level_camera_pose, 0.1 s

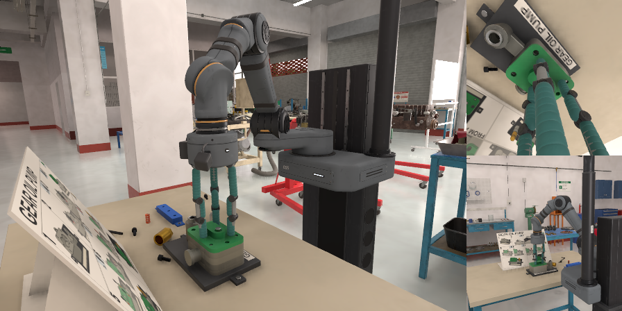R -43 257 548, 1 100 -1, 81 0 58, 49. Base. Camera 1139, -1 19 98, 100 3 0
R489564387501600499581500558049 B500500500

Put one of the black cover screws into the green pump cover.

R489561387501600499581500558049
